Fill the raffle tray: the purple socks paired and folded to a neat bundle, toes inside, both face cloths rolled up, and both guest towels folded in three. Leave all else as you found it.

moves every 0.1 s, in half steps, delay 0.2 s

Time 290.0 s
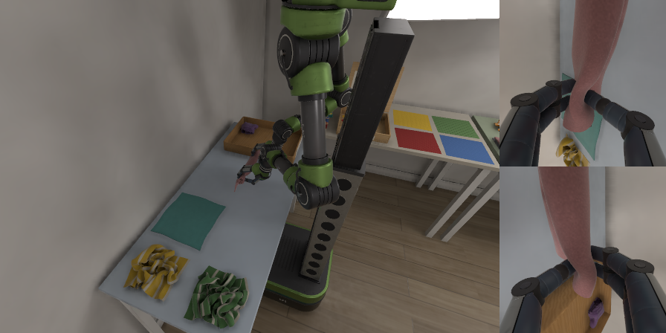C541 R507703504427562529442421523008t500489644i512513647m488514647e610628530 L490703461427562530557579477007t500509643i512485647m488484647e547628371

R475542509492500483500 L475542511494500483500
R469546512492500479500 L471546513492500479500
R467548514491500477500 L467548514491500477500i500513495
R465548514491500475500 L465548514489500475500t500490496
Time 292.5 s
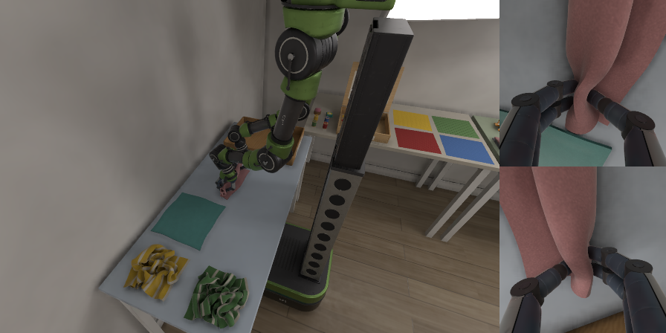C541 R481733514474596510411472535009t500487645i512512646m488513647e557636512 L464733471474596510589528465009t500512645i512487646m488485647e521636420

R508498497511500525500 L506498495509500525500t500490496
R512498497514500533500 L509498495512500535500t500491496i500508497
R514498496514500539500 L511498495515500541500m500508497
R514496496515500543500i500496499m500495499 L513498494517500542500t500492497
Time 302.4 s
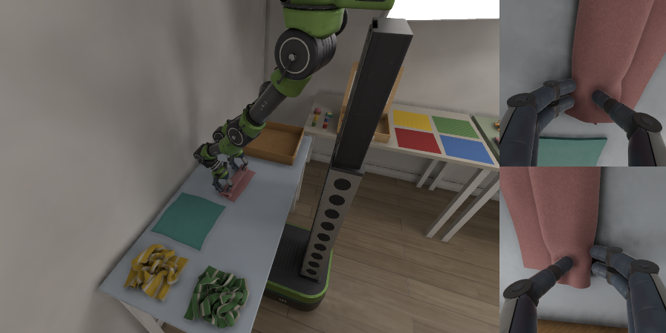C541 R484733513514599494408515537020t500480645i512518647m488518647e523622517 L464733472511599496592489463016t500519645i512486647m488485647e492621441

R513498494509500525500i500490497 L511500493506500521500t500488496i500508497m500509497
R515494494511500529500m500493498 L515498492509500527500t500483494i500511495m500511495
R515494494511500529500t500508498i500494498 L513498492511500527500
R514496496511500527500 L509498495511500525500t500490496i500508497m500507497
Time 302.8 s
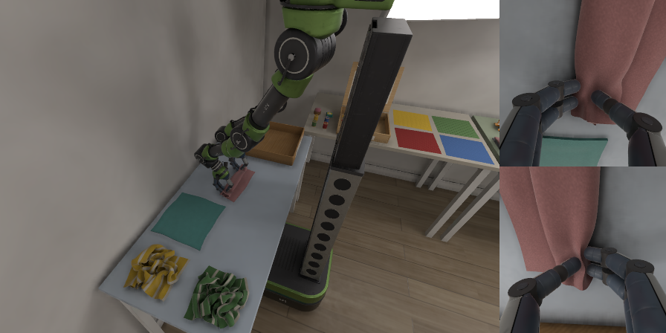C541 R485733513505600498407506537004t500490641i512510644m488511644e539630514 L464733471504600499593496463006t500514643i512491645m488491645e503629433

R510498497509500525500i500493498m500492497 L507498495508500521500
R510498497511500525500t500508497i500492498m500491497 L507498495509500523500
R510498497511500529500 L509498495509500527500
R512498497511500527500 L509498495511500527500m500508497
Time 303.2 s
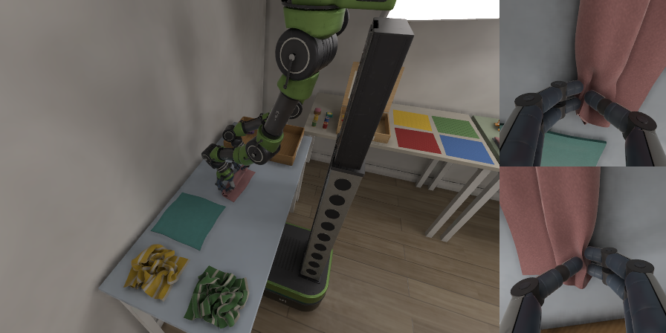C541 R486732512490599504408490537002t500492642i512510645m488511645e553635513 L465733471490599504592511463001t500511642i512492645m488492644e514634426

R510498497509500523500t500508497i500491497m500490497 L507498495509500523500
R508498499506500515500m500490496 L506498495506500515500t500491497
R504500500505500511500t500508497 L504500498503500512500
R504496500505500509500m500490496 L504496498503500510500i500508497
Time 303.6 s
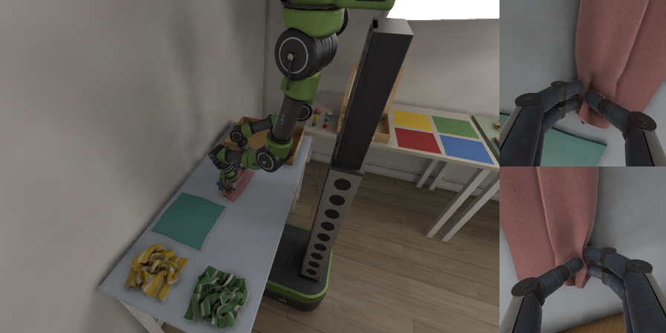C541 R487732512476597509410474536001t500492642i512510645m488511646e563637512 L466732470476597510590525464001t500510642i512492645m488491645e522636420

R506488499505500511500i500490496 L506484497505500511500
R512482497506500515500t500509497 L511474495508500515500m500509496
R517480494508500519500m500490496 L517470492508500519500t500491496i500509496
R523480491508500521500 L525472489508500521500m500510496
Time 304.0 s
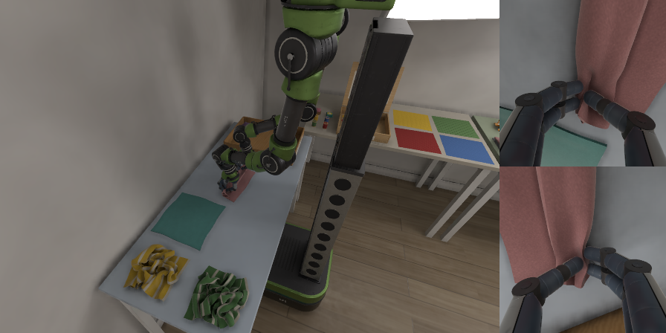C541 R487731512470595512412468535000t500492642i512509645m488510646e568637512 L466731470471595512588532465001t500510642i512492645m488491645e526637416

R527480489509500523500m500490496 L531476486509500523500
R529486489509500523500 L535482486509500523500
R533492488509500523500t500507497 L539488486509500523500
R529496489506500519500i500491497m500491497 L535494486508500517500
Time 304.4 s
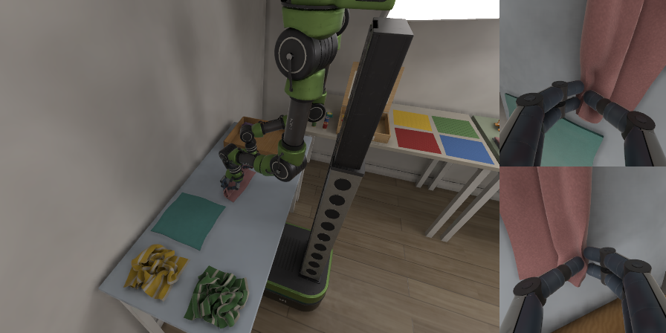C541 R490727511459590517417456534000t500493642i512510646m488510646e580637512 L470727468459590516584544467000t500510642i512493645m488491645e536637407

Rt500506498i500492497 L523496489505500511500
Rm500492497
Rt500505498
Ri500493497m500493497 L500500500
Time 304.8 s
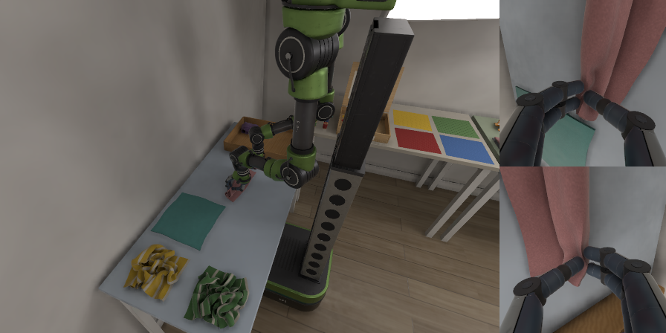C541 R494727509451585520422447532000t500493643i512510646m488510646e587637513 L475725467451585520579553469000t500509642i512493645m488491645e541637400

Rt500504499i500494498m500494498
Rt500503499
Ri500495498m500495498
Rt500502500
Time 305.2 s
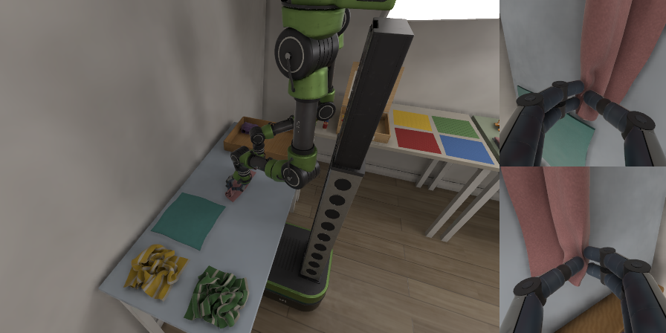C541 R494727509450585520422447532000t500493643i512510646m488510647e587637513 L475725467451585520579553469000t500509642i512493645m488491645e541637400

R504498500
Rt500501500i500496498m500496498
Rt500501500i500496499m500497499
Rt500500501i500497499
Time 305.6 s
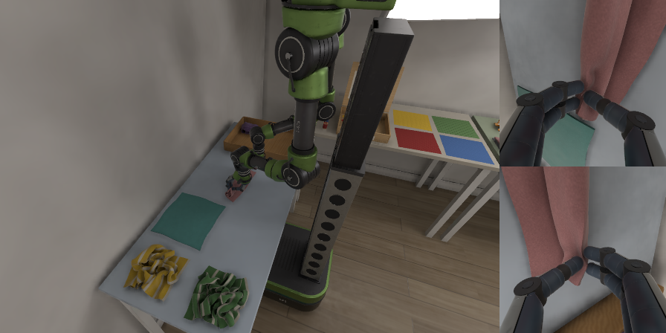C541 R494727509450585520422447532001t500492644i512510646m488510646e587637513 L475725467451585520579553469000t500509642i512493645m488491645e541637400

Ri500498499m500498499
hold
Rt500499500i500498500m500499500
R502498498502498502500i500499500 L504500500500500502500
R508494497505498506500 L510498497501500506500
R511490495505498511500 L514500496503500512500
R515488494506500517500 L517502494506500517500
R519490492508500521500 L519504494508500521500
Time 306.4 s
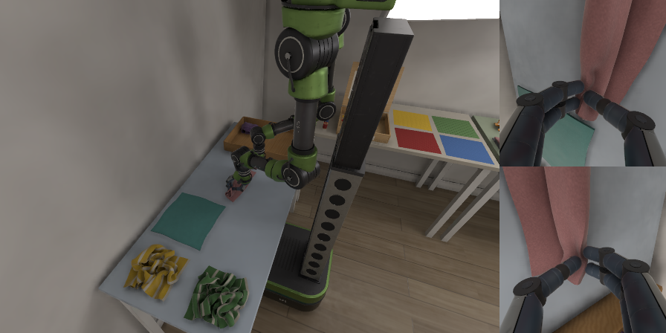C541 R495726509449583520422445530002t500490645i512509646m488509647e589636514 L476725466449584520578555469000t500509642i512493645m488491645e542636399

R521494492508500521500 L519506492509500523500
R523500491508500521500 L519508492509500523500
R521506492509500523500 L519510492508500521500
R521512492509500523500 L519512492508502521500
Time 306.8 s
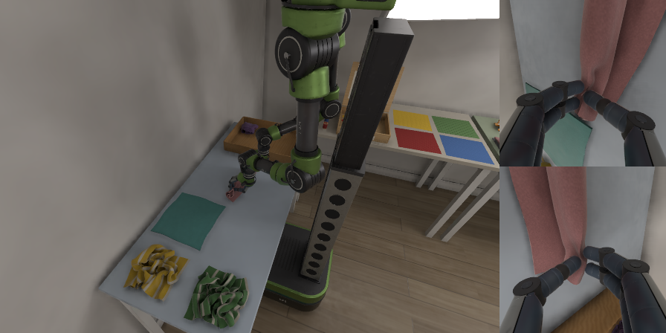C541 R498725508440576524429435528002t500490645i512509646m488509646e596635517 L478726466439576523571565472000t500509642i512493645m488491645e545635393

R523518491506500519500 L519514492508502519500
R521520492506498517500 L519514494508502517500
R521520492504498516500 L519514494508500513500
R519520494503498512500 L517514494505500511500
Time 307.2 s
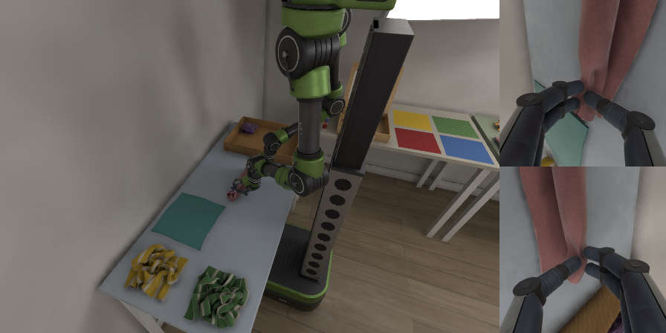C541 R501727506431567528438426524002t500490645i512509646m488509646e599634521 L481728464431567527562574475000t500509642i512493645m488491645e545634388

R519518494 L515514494
R515516494 L511510495
hold
Rm500501500
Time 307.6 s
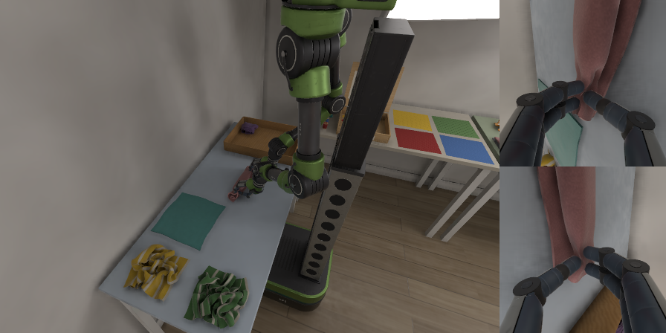C541 R504730505427562529442421522003t500490645i512509646m488509647e600633523 L484730464427562529557579477000t500509642i512493645m488491645e544634386

hold
hold
Rm500499500
hold
R500500500
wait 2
R500500500500502500500t500499501i500501500m500501500 L502498498t500493497i500506497m500508497
R500498498t500493501i500507501m500507500 L504496498t500501500i500497500m500499499
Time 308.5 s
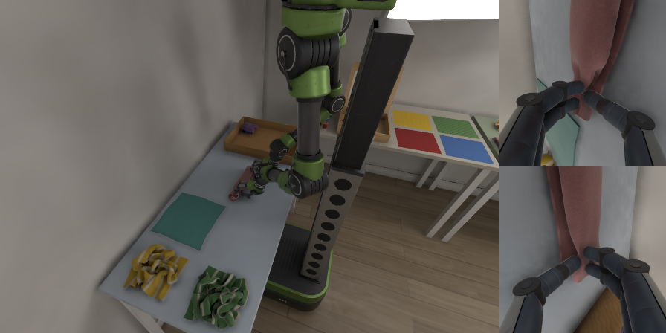C541 R505731505427562528442421522003t500489645i512509646m488510647e599633523 L484731463427562529557579477000t500509642i512493645m488491645e544634386

Rt500486500i500515500m500514500 Lt500514503i500485502m500487501
R498498500500502502500t500484500i500517500m500516500 L502498500t500519503i500480502m500482501
R498496500t500488500m500512500 L498498502t500518502i500481501m500483501
R498494500t500492500m500507500 L496498502t500509501i500490500m500491500
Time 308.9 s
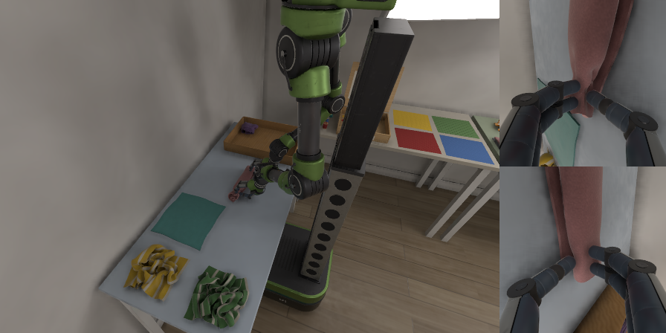C541 R504731505427562529443421523026t500478645i512521647m488521647e599633523 L485730463427562529557579477022t500520645i512481646m488481646e544634385

Rt500493500 Lm500496500
R502496500t500493501 L500498500
R506498499t500494501 L506496497
R512498497500500498500 L511496495
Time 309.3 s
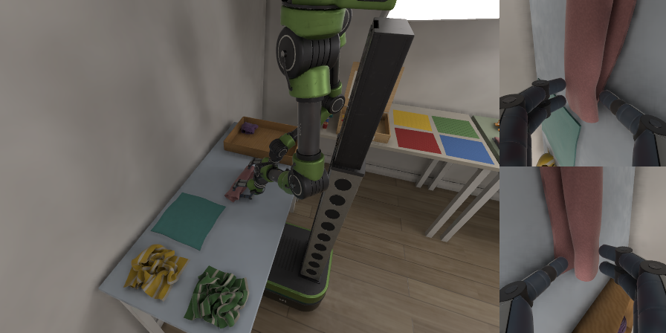C541 R504730505427561530443421523038t500473645i512528647m488528647e599633523 L484730463427562529557579477039t500529645i512472646m488472646e544634386

R519498494500500496500 L517496494500500498500
R525496491497500492500t500495501 L523494491497500494500
R529492491497500488500 L525492491495500489500
R529488491494500485500 L527488489494500487500
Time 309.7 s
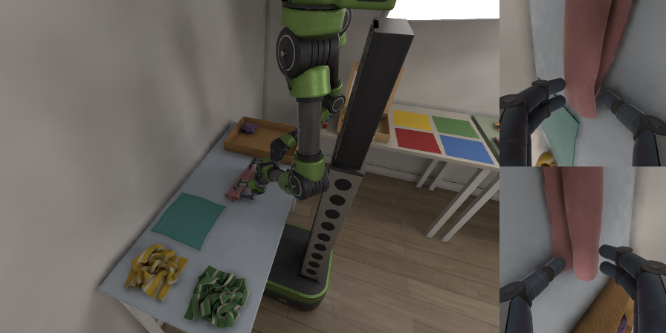C541 R506729504428563529442422524040t500470645i512528647m488528647e600633525 L487729462428563529558578477040t500529646i512472646m488472646e544633384

R525480489494500485500 L525478491494500485500
R521468490494500485500t500499500 L523468491494500483500
R515458492494500485500t500503500 L515456494494500483500
R512450497494500485500t500504499 L511450495494500485500
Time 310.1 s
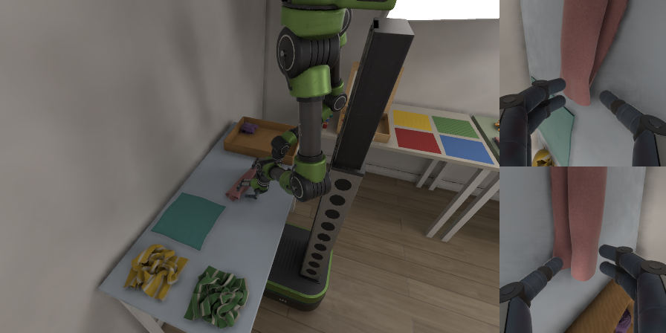C541 R511726502434570527435428526044t500467646i512528647m488528647e603632526 L491726460434570526565572474040t500529646i512471646m488472646e545632381

R504446498494500487500 L506448497495500489500
R502450500497500490500 L502450500497500492500
R500464500 L500464500497500494500
R500482500500500498500 L500482500
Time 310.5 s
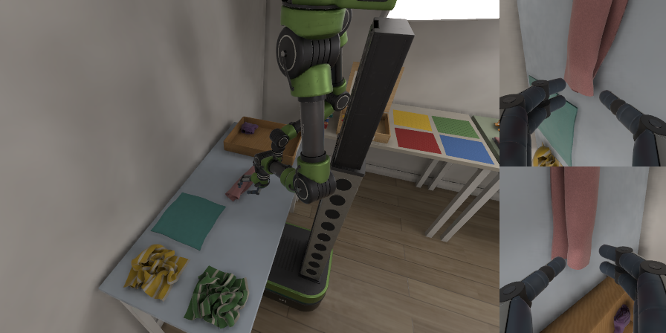C541 R512718502440576525430435528040t500471645i512528647m488528647e606631526 L493718460439576524570565472040t500529646i512471646m488472646e548631379

hold
hold
hold
hold
R496500502497502494500t500496500i500504500m500504500 L494500503498500496500t500504500i500496500m500496500
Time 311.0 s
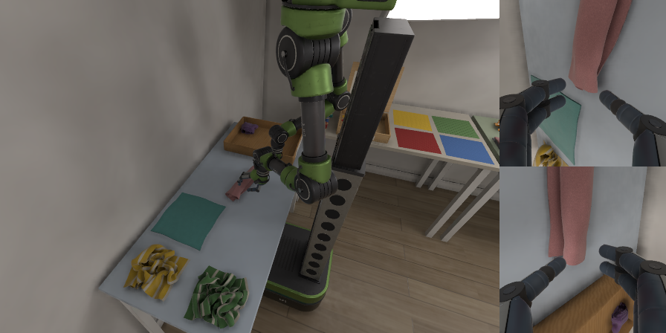C541 R512715502440576525429435528040t500471645i512528647m488528647e607631526 L492716460440577524571564471040t500529646i512471646m488472646e548631379

R491500505495504489500t500487500i500513500m500513500 L487500506495502489500t500513500i500488500m500487500
R485500508490506479500t500487500i500513500m500513500 L477500511492506481500t500520500i500480500m500480500
R481502508487508473500i500510500 L471502513489508473500
R477504509486508469500 L469504514486510469500
R477506509486508467500 L468504516486510467500
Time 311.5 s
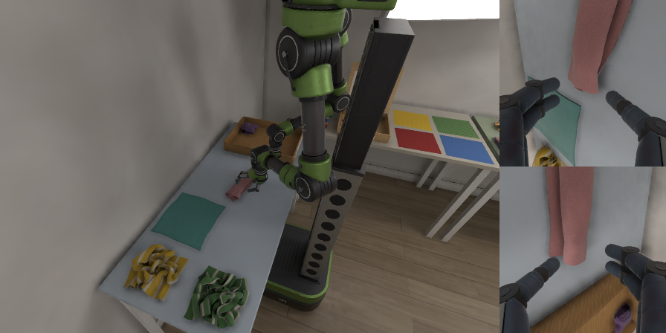C541 R511716503447582523425442533063t500459645i512539647m488539647e604632521 L490716461447582522575558468069t500544646i512457647m488457647e548633385

R477508511484508468500 L467506514484508468500
R479508510484510468500 L469508514484508470500
R481512510484510470500 L471512513484508470500
R483516508485508472500 L473516513485508472500
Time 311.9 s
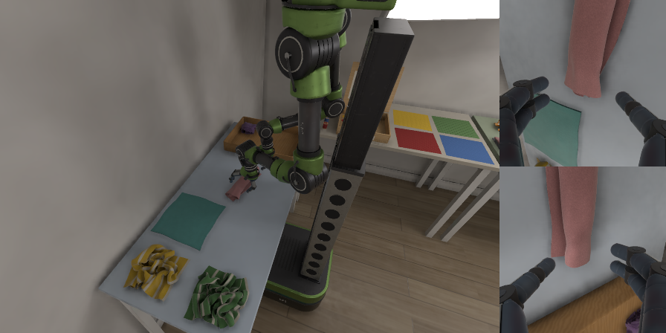C541 R508717504464592517418460541067t500457645i512542647m488541647e593635514 L485717463464592517582540459081t500550646i512451646m488452646e543636398

R483522508485508472500 L475520513485508472500
R485526508485508472500 L477524513483508472500
R485528508485510472500 L477528513483508472500
R487530508487508473500 L479530510485508474500
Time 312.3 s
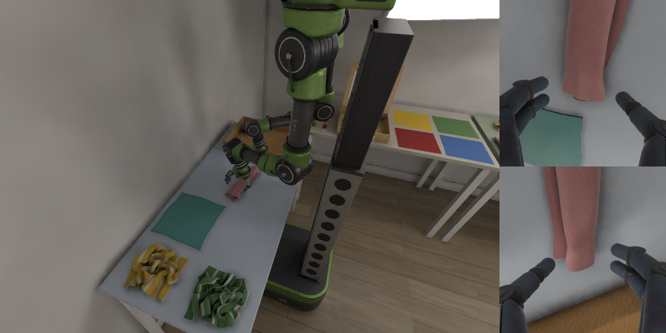C541 R505720505481598509415479548067t500457645i512542647m488541647e581637512 L481720465481598510585521452081t500550646i512451646m488452646e532637410

R489526505487508477500 L483526508487508477500
R492522503490506483500 L489520505490506483500
L494512503
hold
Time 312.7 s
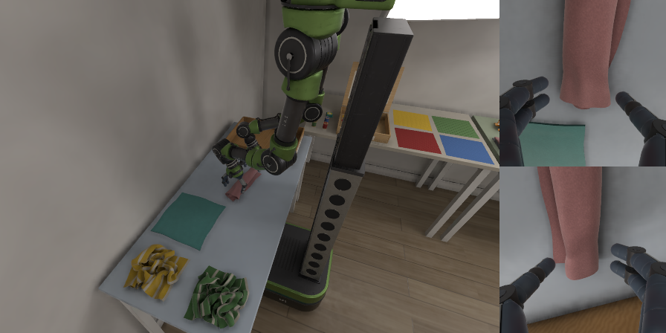C541 R502726507497600502415496553067t500457645i512542647m488541647e569637512 L477726467496600502585504447081t500550646i512451646m488452646e521636421

R502500500500500498500
R502500500
hold
hold
